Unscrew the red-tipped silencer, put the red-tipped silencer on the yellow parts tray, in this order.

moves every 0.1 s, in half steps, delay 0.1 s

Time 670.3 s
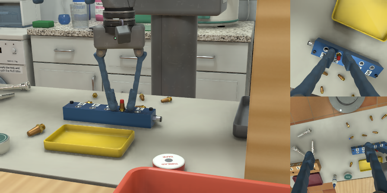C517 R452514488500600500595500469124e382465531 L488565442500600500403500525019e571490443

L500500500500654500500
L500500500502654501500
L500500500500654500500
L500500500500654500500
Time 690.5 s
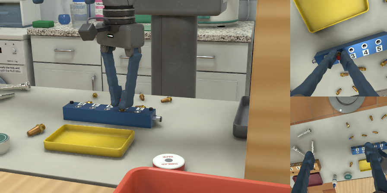C517 R452514488500600500595500469124e382465531 L488564442500600500416500554008e570486443

L500498500500346500500
L500498500500346500500
L500498500500346500500
L500500500500346500500
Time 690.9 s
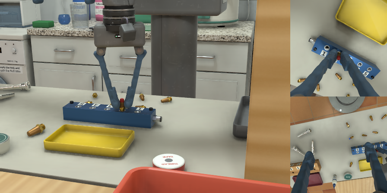C517 R452514488500600500595500469124e382465531 L488564442500600500403500474008e571492444

L500498500500346500500
L500498500500346500500
L500498500500346500500
L500496500500346500500e498552513
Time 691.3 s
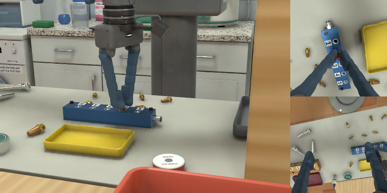C517 R452514488500600500595500469124e382465531 L488564442500600500464500407008e571499445

L500496500500354500500
L500494500500368500500
L500494500500400500500
L500496500500438500500
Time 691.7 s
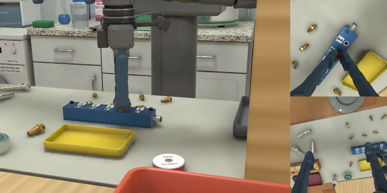C517 R452514487500600500595500469124e382465531 L488564442500600500530500405008e571506447

hold
hold
hold
hold
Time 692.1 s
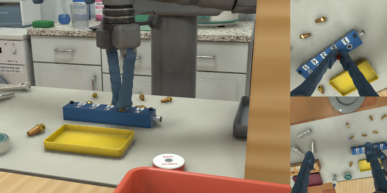C517 R452514488500600500595500469124e382465531 L488564442500600500548500412008e571508447

hold
L500496500500500500511
hold
hold
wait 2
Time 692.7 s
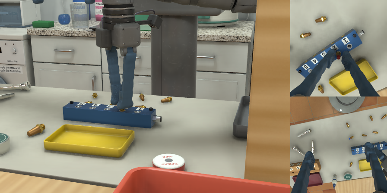C517 R452514488500600500595500469124e382465531 L488563442500600500548500412019e571507447

hold
L500502500500518500500
L500502500500548500500
L500502500500584500500
L500502500500616500500
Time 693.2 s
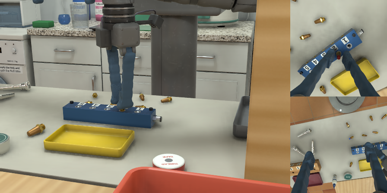C517 R452514488500600500595500469124e382465531 L488563442500600500536500407019e571505447

L500502500500636500500
L500502500500648500500
L500502500500652500500
L502500501502654501500
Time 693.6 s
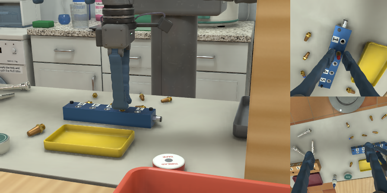C517 R452514488500600500595500469124e382465531 L488564442500600500465500406019e571498445

L500500500502654501500
L500500500500654500500
L500500500500654500500
L500500500500654500500
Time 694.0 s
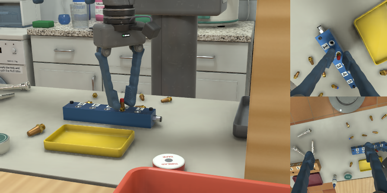C517 R452514488500600500595500469124e382465531 L488564442500600500407500463019e571491444

L500498500500654500500
L500498500500654500500e496466498
L500500500500654500500
L500500500501654498500
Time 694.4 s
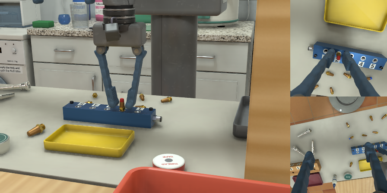C517 R452514488500600500595500469124e382465531 L488564442500600500411500545019e570485443

L501500498500654500500
L500500500500654500500
L500500500502654501500
L500500500501654498500
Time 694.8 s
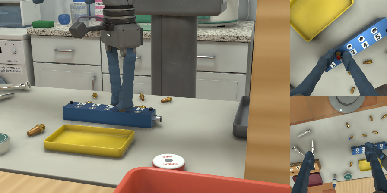C517 R452514488500600500595500469124e382465531 L488564442500600500473500596019e569479443

L500498500501654498500
L500500500500654500500
L500500500500654500500
L500500500502654501500
